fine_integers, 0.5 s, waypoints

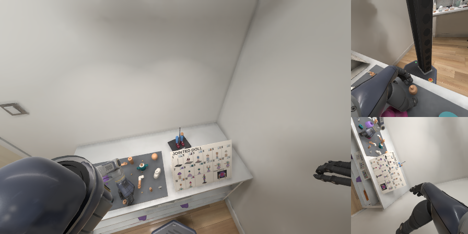R 358 -363 554, 30 -17 -94, 51 86 0, 96, tips 15 -12 123, 21 106 124, 4 106 125, -13 107 122, -28 104 102. L 169 391 34, -38 4 -93, 11 99 0, 39, tips 15 -20 125, 24 -74 126, 6 -74 125, -10 -40 66, -22 -39 60. Base. Camera 110 30 909, 69 27 -68, 36 -93 0
35839,-36255,55445,7344,27038,-1244,9600,1495,-1205,12306,2110,10565,12424,396,10632,12532,-1254,10668,12163,-2814,10436,10223,16905,39081,3355,-1573,-27500,-279,3928,1514,-1985,12463,2411,-7442,12571,624,-7383,12530,-1002,-4027,6595,-2158,-3937,5962,0,0,0

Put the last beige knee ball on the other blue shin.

35833,-36265,55462,7346,27036,-1244,9600,1492,-1200,12307,2113,10562,12425,393,10631,12533,-1256,10666,12164,-2815,10434,10224,16544,39126,2625,-1588,-27510,-315,3033,1514,-2535,12463,2411,-6892,12571,623,-6916,12515,-1004,-4031,6610,-2138,-3937,5964,-12,-11,-2
